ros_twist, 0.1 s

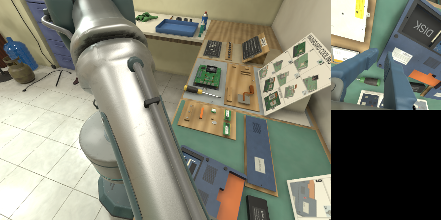R 346 -456 912, 1 0 -100, 19 98 0, 20. Base. Camera 291 -409 1360, -10 69 -72, 99 16 2

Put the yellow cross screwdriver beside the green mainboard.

twist: {linear: {x: -0.057, y: -0.054, z: 0.004}, angular: {x: -0.01, y: -0.05, z: -0.19}}
gripper: {position: 0.020}
cmd_vel: {linear: {x: 0.000, y: 0.000}, angular: {z: 0.00}}
